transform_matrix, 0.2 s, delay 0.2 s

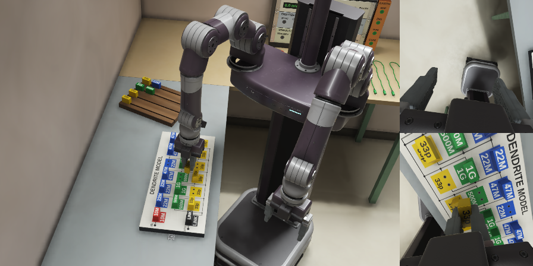R 381 -187 109, -1 0 -100, 32 -95 0, 18. L 503 242 248, 0 0 -100, 0 -100 0, 94. Base. Camera 1270 464 1270, -61 -42 -67, -60 80 4
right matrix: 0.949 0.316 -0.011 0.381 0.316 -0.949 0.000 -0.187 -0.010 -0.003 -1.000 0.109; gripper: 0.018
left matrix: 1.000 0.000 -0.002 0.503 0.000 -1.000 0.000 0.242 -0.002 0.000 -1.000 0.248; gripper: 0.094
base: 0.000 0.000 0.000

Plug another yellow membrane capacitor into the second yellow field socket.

right matrix: 0.858 0.513 -0.011 0.408 0.513 -0.859 -0.004 -0.139 -0.011 -0.002 -1.000 0.077; gripper: 0.000
left matrix: 1.000 0.000 -0.002 0.503 0.000 -1.000 0.001 0.243 -0.002 -0.001 -1.000 0.248
